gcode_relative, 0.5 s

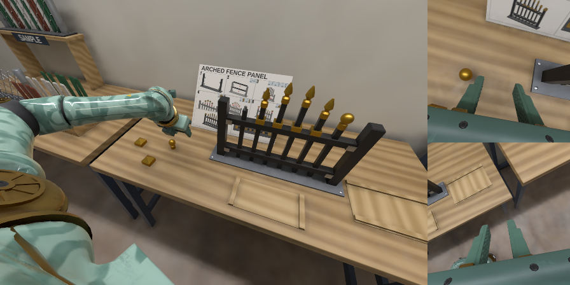R 408 -463 394, 50 0 -86, 0 -100 0, 28. L 516 434 128, 47 13 -87, 26 -96 0, 47. Base. Head 35 44. Camera 180 48 550, 59 42 -69, 58 -82 0

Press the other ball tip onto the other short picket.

T2 G91 G1 X0.4 Y67.8 Z-45.9 A-0.1 B-0.5 C-0.1 S47.3
